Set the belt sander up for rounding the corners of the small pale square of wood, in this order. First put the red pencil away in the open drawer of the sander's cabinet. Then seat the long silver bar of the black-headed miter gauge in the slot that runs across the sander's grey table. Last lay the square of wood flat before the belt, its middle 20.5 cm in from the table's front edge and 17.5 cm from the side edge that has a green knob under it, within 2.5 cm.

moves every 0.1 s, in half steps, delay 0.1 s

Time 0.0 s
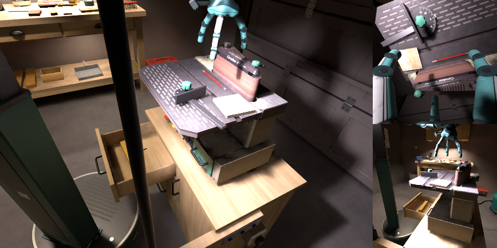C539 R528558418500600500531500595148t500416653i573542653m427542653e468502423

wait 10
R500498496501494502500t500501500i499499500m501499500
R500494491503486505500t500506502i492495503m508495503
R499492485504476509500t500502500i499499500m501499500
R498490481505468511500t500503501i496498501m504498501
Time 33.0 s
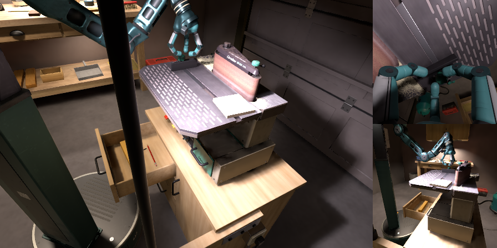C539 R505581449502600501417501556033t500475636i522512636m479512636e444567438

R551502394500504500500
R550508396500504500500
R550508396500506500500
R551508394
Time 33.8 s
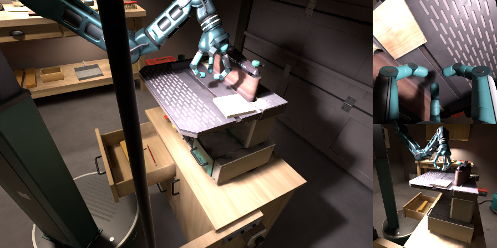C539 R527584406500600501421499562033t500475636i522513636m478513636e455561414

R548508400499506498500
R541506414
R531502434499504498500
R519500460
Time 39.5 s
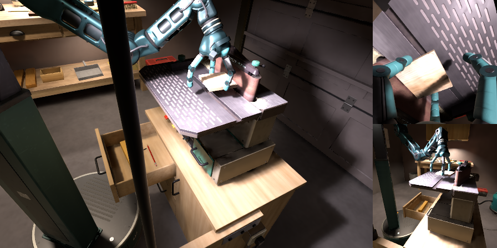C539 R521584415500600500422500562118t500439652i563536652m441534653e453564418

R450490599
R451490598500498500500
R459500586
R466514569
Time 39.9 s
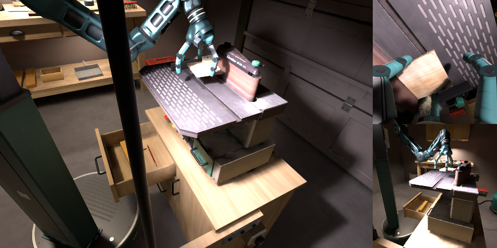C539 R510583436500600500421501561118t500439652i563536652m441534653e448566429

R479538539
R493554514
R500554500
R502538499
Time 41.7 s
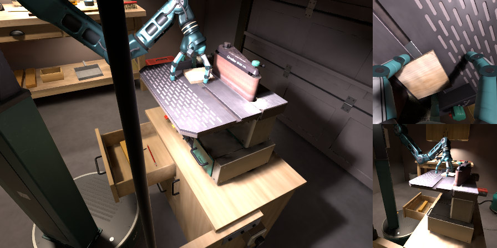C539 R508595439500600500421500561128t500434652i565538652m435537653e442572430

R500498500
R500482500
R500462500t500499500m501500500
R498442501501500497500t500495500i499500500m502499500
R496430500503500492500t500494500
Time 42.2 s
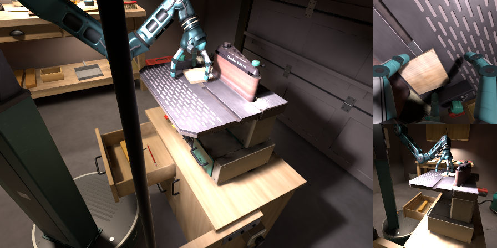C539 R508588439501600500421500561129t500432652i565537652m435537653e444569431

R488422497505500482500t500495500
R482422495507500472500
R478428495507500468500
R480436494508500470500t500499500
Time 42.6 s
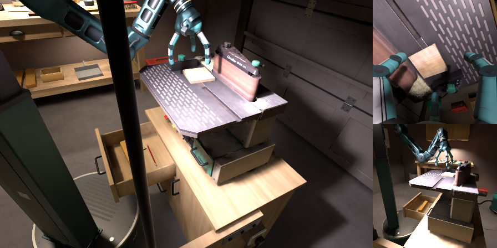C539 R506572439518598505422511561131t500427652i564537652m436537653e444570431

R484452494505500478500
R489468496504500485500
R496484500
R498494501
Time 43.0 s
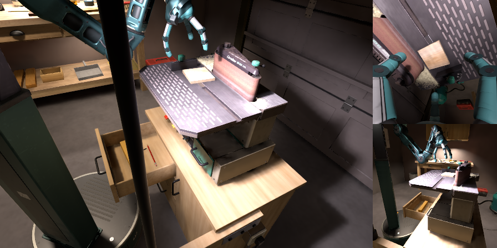C539 R503565438530595508424519562131t500426652i564537652m436537653e442571432

hold
hold
hold
hold
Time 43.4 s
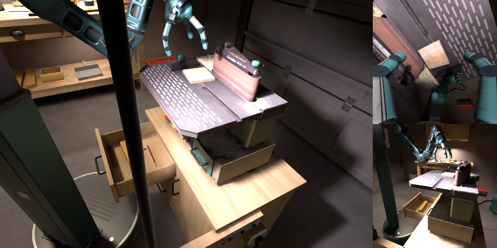C539 R503565438530595508424519562131t500426652i564537652m436537653e443570432

hold
hold
hold
hold
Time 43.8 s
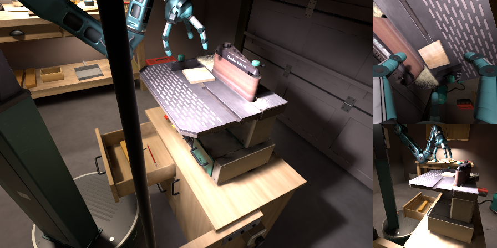C539 R503565438530595508424519562131t500426652i564537652m436537653e443570432

done
